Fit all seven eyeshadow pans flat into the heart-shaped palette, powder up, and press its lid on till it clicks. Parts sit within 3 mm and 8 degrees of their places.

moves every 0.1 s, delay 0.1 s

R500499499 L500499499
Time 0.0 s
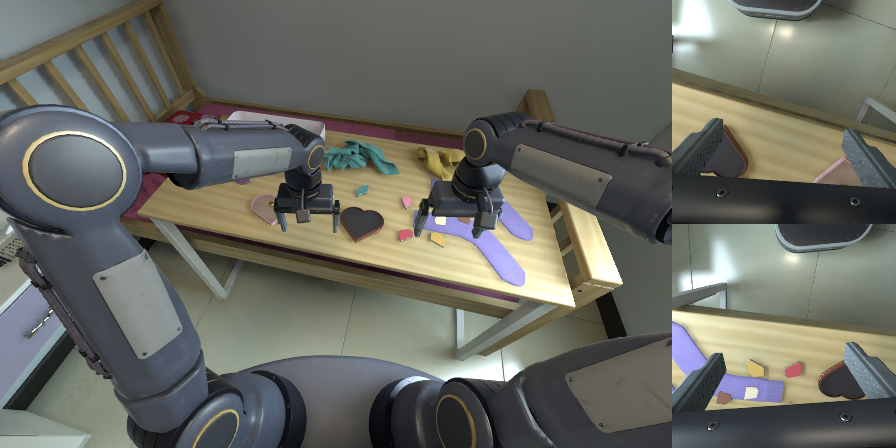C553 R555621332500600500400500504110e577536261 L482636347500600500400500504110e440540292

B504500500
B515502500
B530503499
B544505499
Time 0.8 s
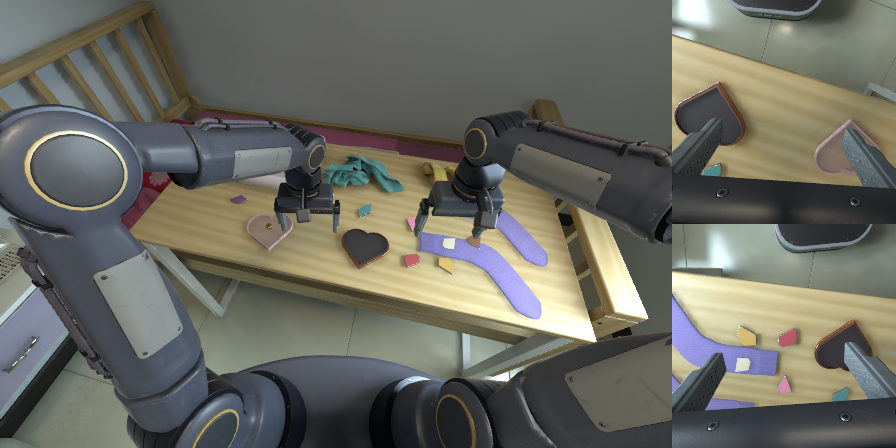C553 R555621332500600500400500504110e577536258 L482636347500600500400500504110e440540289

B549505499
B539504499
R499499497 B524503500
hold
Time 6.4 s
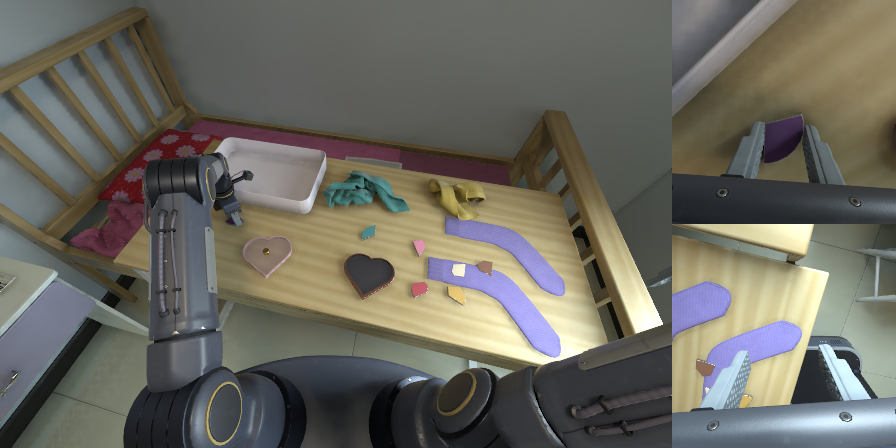C553 R649625296500600500507500400063e586540259 L414687393500600500554500416035e433585331

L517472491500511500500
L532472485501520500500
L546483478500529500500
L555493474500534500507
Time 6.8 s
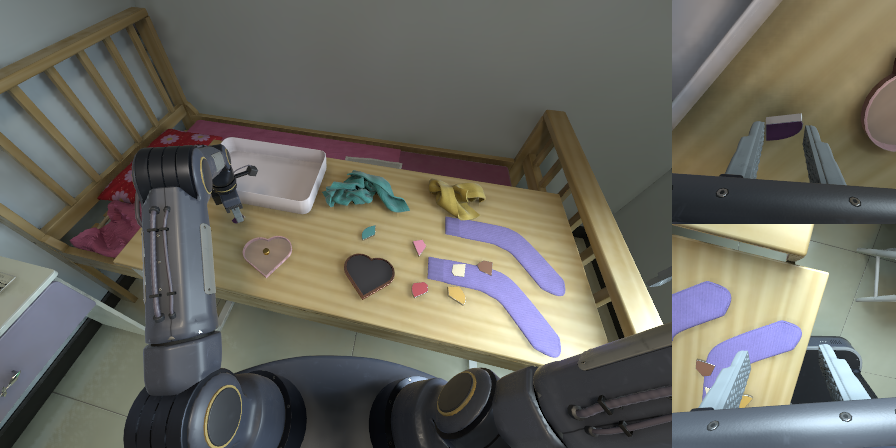C553 R649625296500600500507500400063e586540259 L421677390500600500540500408036e436574326

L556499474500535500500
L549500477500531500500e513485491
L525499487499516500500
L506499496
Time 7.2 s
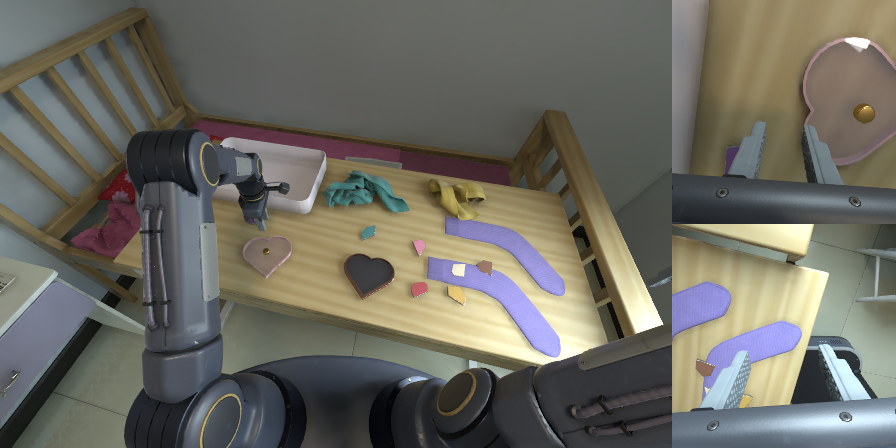C553 R649625296500600500507500400063e585540260 L443676380500600501492501400033e443565321

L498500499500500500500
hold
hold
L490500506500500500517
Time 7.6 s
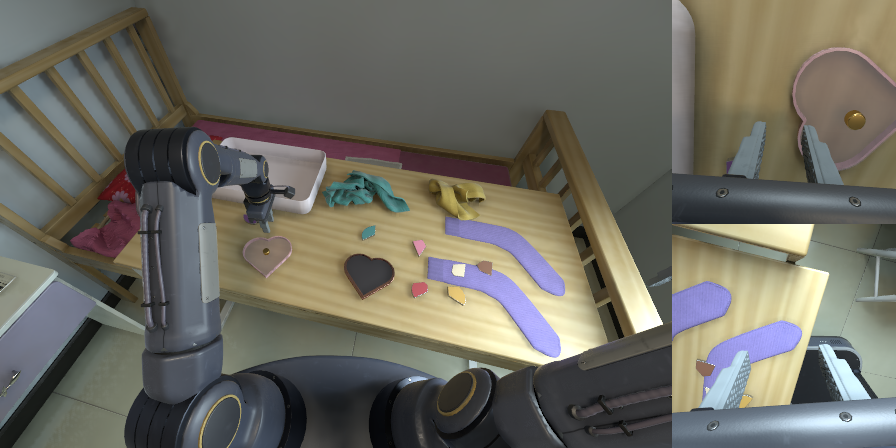C553 R649626296500600500507500400063e585540260 L445676379499600500488500401033e444564321

L480501515
L468503524
L462506529500500499500
L465512526
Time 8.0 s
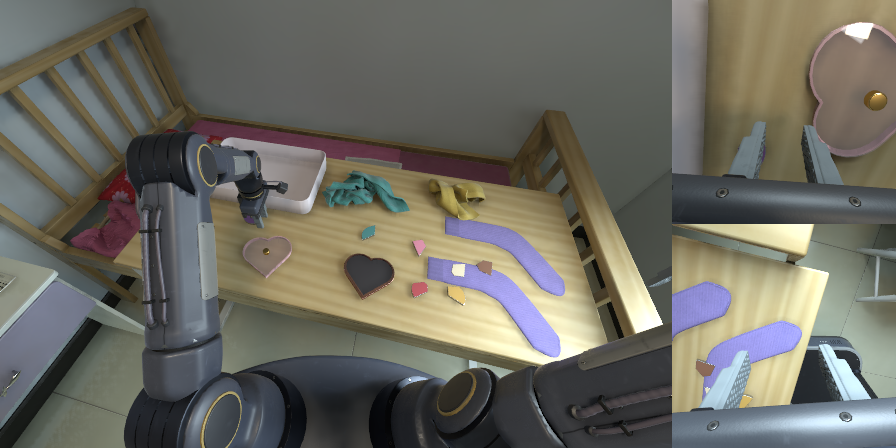C553 R649626296500600500507500400063e585540260 L439676383499600500488500401033e440569324

L474516519
L486511510
hold
hold
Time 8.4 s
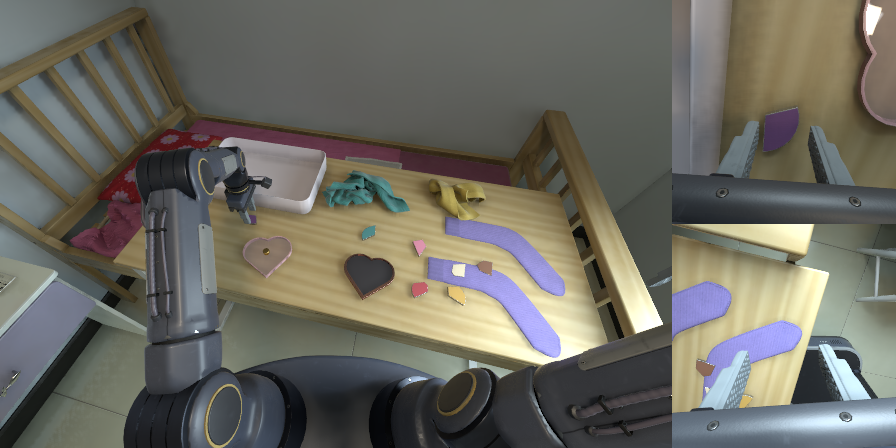C553 R649625296500600500507500400063e586540259 L426682393500600500488500401050e434579329

L500499499500501500500
hold
hold
hold
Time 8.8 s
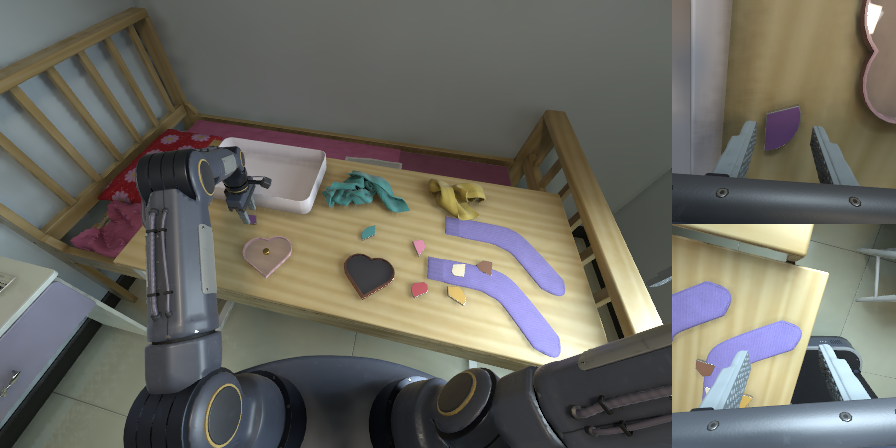C553 R649625296500600500507500400063e585540259 L426682394500600500487500401050e434580329

L500509499
L500517500
L500514500
L499506499501499500483
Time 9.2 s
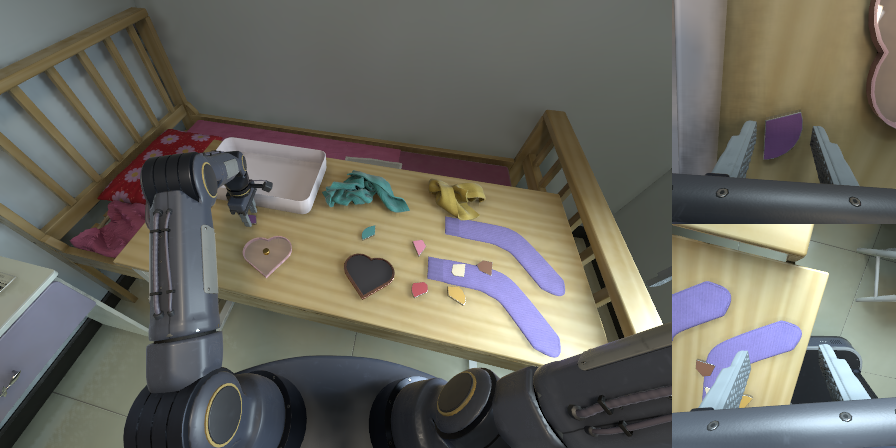C553 R649625296500600500507500400063e585540259 L426685394500600500487500401050e434582330

L499501499
L499500499500500500500
hold
L500498499
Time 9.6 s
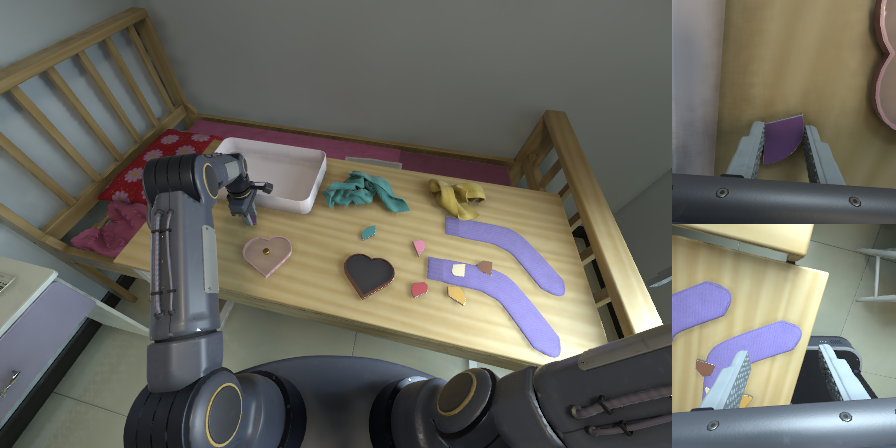C553 R649625296500600500507500400063e585540259 L426687394500600500488500401035e434583330

L500494499
L501487498500501500497
L511477493500506500500
L524470486500512500500
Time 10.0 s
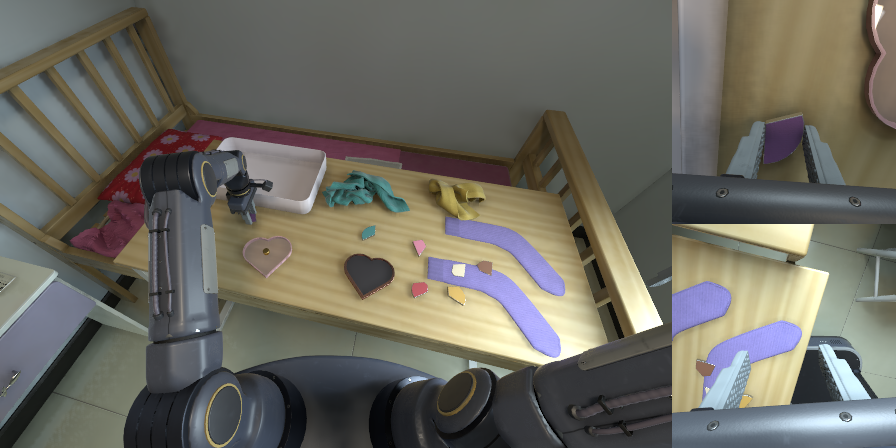C553 R649625296500600500507500400063e586540259 L427683393500600500486500401035e434581329

L539477479500519500500
L550489473500524500500
L555497470500526500500
L556499469500527500500
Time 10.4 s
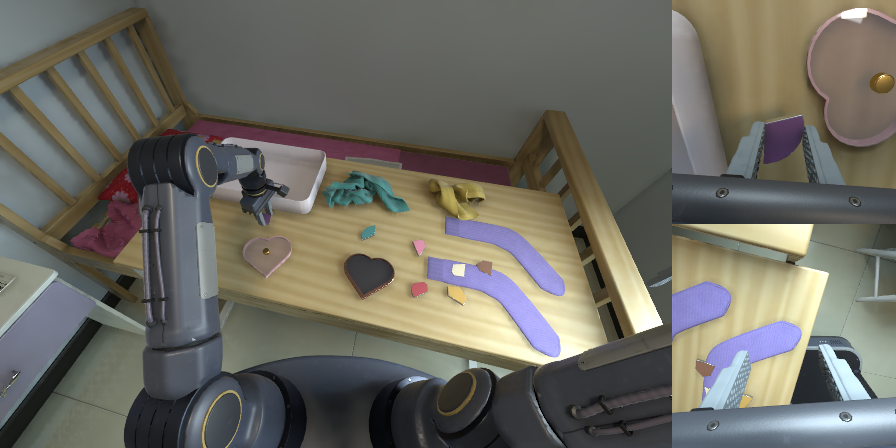C553 R649625296500600500507500400063e585540260 L442676386500600500462500407035e440569324

L556499469500527500500
L556500469500527500500
L555499470499527499500
L554499470499527499500
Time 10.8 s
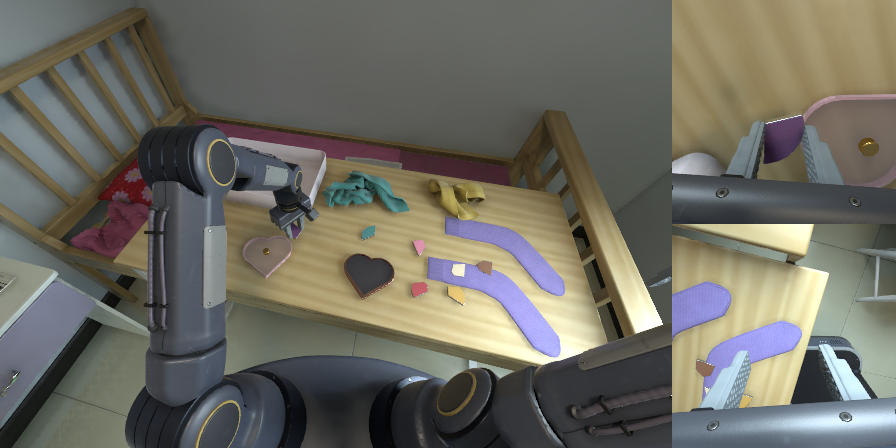C553 R649626296500600500507500400063e585540260 L469676371500600501425500434035e450562319

L555499470500527500500
L555500469500527500500e523498495
L555503469500527500500
L554507470500526499500
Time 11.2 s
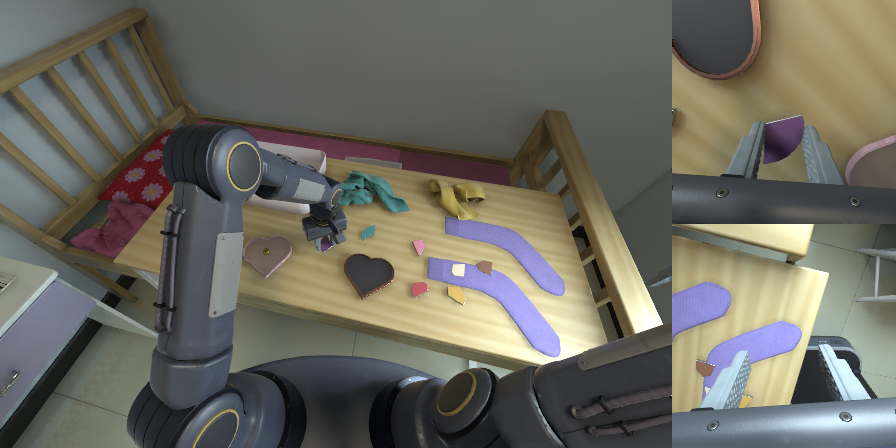C553 R649626296500600500507500400063e585540260 L493676359500600500405500468035e459560316

L544512475500521499500
L531516482500516500500
L515512491500508500500
L505504497
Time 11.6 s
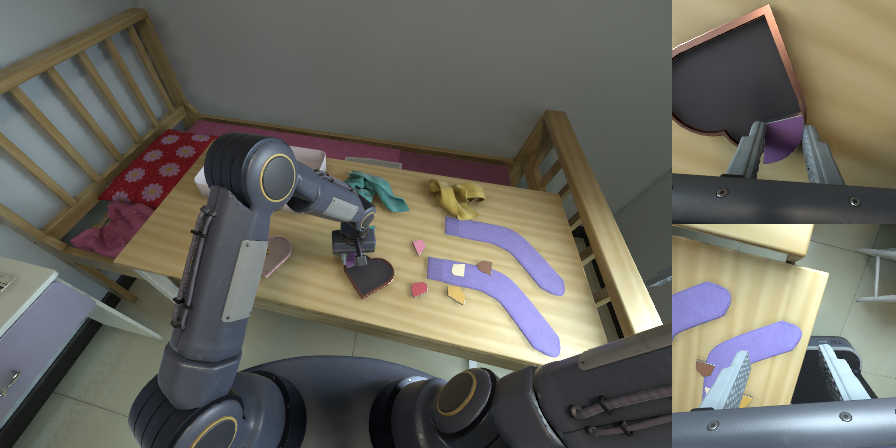C553 R649626296500600500507500400063e585540260 L510682349500600500400500497035e470563316

L499499499500500499500
hold
hold
L499500500
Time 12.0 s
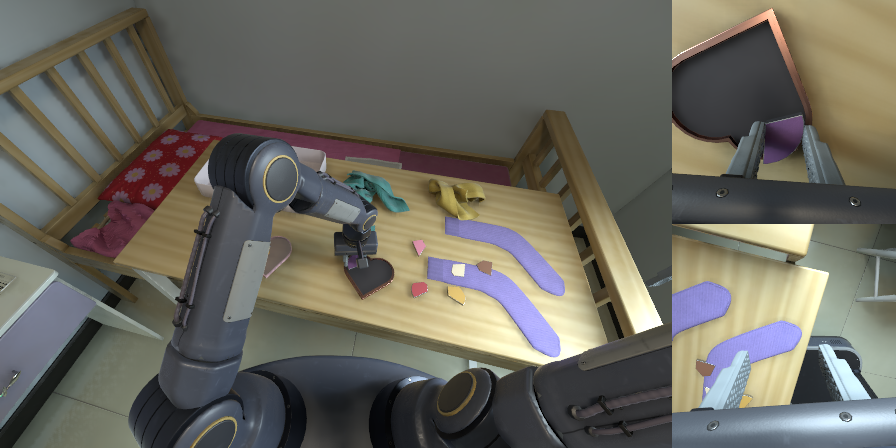C553 R649626296500600500507500400063e585540260 L510682349500600500400500497035e471564316

L498501500
L498505499
L498507499
L498505500
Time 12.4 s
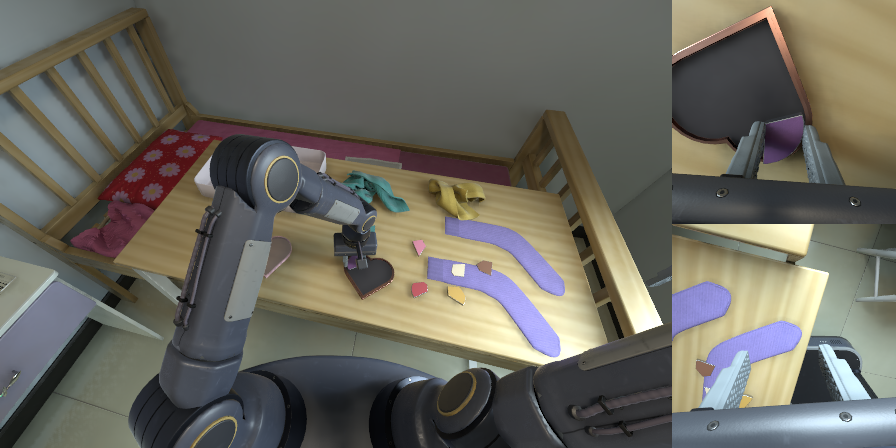C553 R649626296500600500507500400063e585540260 L510684349500600500400500497035e471564317

L497502501
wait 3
L499499499500500500505
hold
hold
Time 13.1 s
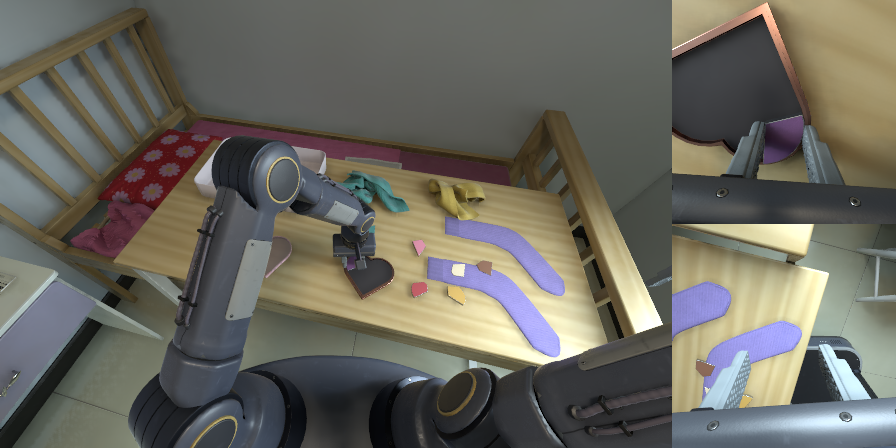C553 R649626296500600500507500400063e585540260 L509685350500600500400500497035e471565317

hold
hold
hold
L499496499
L499489499
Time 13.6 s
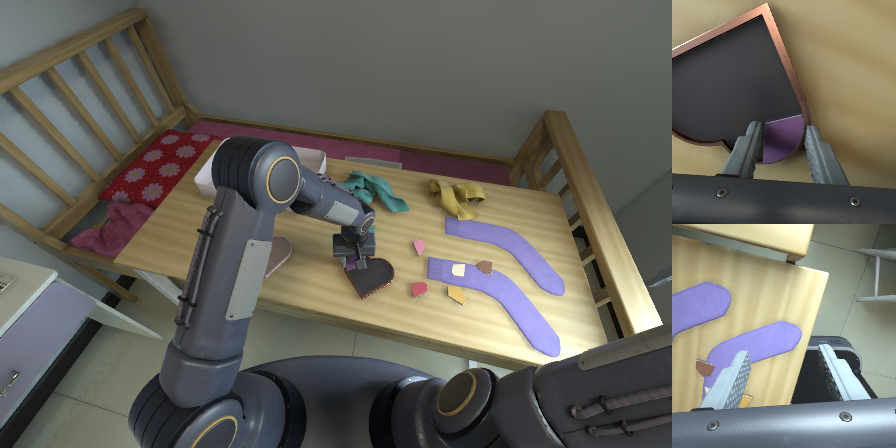C553 R649626296500600500507500400063e585540260 L509685349500600500400500497040e471565317

L505482497500504500500
L516477493500512500500
L531480487500523500513
L543490482500532500500
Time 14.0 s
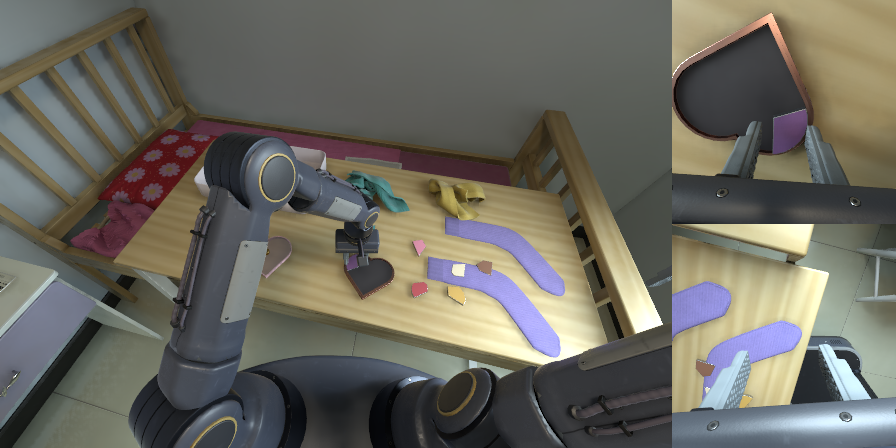C553 R649626296500600500507500400063e585540260 L513678348500600500400500505040e471562315

L551497479500538500500
L554500478500540500500
L552501478500540500500
L554504477500541499500
